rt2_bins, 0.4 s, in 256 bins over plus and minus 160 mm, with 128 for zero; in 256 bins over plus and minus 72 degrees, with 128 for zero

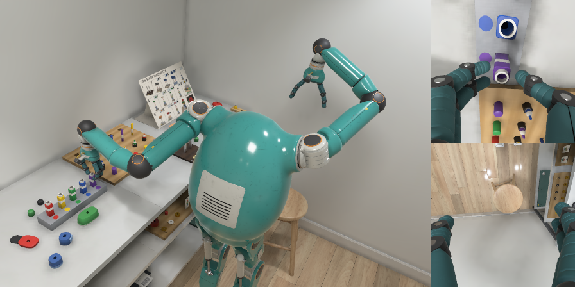R 361 -89 1233, 0 0 -100, 0 100 0, 126, tips 0 -75 146, 12 74 147, -12 74 147. L -280 592 879, 2 3 -100, -6 100 2, 32, tips 0 25 145, 12 -24 147, -12 -25 147. Base. Camera -1104 -435 1896, 74 39 -55, 52 -85 9

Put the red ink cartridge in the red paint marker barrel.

0 128 128 128 128 128 128 0 128 128 128 128 128 128 128 128 128 141 138 176 130 128 127 187 128 128 128 128 128 128 128 128 128 128 128 128
